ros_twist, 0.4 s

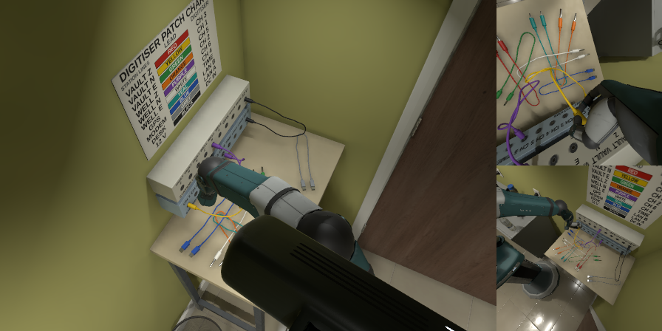R 338 593 1084, 68 46 -57, -65 0 -76, 2, tips 17 34 106, 19 56 109, 7 45 63. Base. Camera -107 192 2004, 49 29 -82, 46 -89 -4

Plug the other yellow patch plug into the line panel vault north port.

twist: {linear: {x: -0.001, y: 0.023, z: -0.004}, angular: {x: -0.01, y: -0.01, z: 0.03}}
gripper: {position: 0.000}
thumb: {thumb_x: 0.000, thumb_y: 0.000, thumb_z: 0.000}
index: {index_x: 0.000, index_y: 0.000, index_z: 0.000}
middle: {middle_x: 0.000, middle_y: 0.000, middle_z: 0.000}
cmd_vel: {linear: {x: 0.000, y: 0.000}, angular: {z: 0.000}}
